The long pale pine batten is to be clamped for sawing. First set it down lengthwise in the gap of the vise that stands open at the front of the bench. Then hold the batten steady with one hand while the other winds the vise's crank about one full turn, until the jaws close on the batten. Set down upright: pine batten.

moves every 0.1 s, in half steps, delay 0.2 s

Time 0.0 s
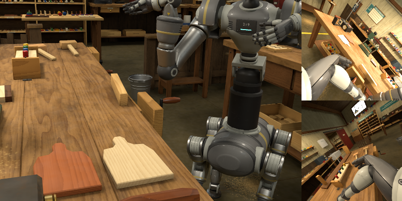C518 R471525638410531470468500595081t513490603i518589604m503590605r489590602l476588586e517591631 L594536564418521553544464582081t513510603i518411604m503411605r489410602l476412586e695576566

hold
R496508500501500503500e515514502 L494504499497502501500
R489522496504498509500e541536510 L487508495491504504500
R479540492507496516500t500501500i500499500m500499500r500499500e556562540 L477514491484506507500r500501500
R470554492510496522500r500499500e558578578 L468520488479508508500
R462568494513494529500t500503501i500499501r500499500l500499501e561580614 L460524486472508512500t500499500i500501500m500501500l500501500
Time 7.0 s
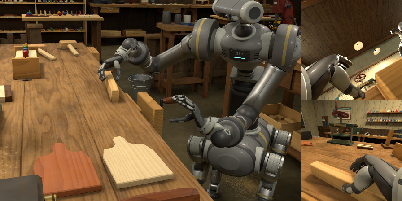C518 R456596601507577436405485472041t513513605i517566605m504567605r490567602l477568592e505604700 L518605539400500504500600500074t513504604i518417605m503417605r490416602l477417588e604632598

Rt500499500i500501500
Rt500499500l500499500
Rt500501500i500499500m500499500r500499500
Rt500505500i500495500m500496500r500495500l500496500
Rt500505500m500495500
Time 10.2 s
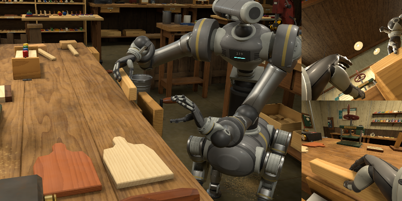C518 R475590583511577437407485466025t513519604i517558606m503556605r489554602l477554592e490591690 L518605539400500504500600500074t513504604i518417605m503417605r490416602l477417588e604631598

R543508463500496500500
R530512473
R514508488e489484487
R505502496
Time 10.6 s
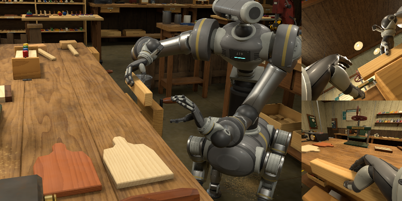C518 R486591572513577437408485463025t513519604i517558606m503556605r489554602l477554592e483582683 L518605539400500504500600500074t513504604i518417605m503417605r490416602l477417588e604632598

hold
R500498500
R500500500t500523493i501487496r501497499 L499500502
R500510500497498498500t500524492i500486495 L489500503
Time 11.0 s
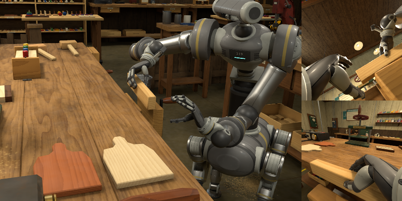C518 R487592571513577437408485463025t513519604i517558606m503556605r489554602l477554592e483581683 L518605539400500504500600500074t513504604i518417605m503417605r490416602l477417588e604632598

R499522502495496497500t500525492 L476500505e495496493
R498532503495498497500i500487496 L461498507e495494485
R499532502t501525492 L451498508t500499500i500501500m500501500r500502500l500501501e492492482
R500526500 L448498509e489490480
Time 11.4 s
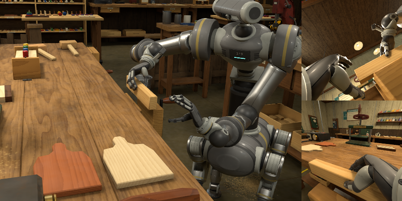C518 R487596571515575435409485461025t512519604i517557605m503556605r490554602l477554592e485586685 L515605539400500504500600500074t513504604i518417605m503417605r490416602l477417588e603631597

R500518500l500498500 L451500508502500501500t500498500i500503500m500502500e490488478
R502508501 L457500507t500498500i500502500m500501500r500503500l500502501e490488478
R502502501 L462500506t500492501i500505501m500502500r500504500l500503501e492490479
L471500502t500498500i500502500r500501500l500499500e494492483
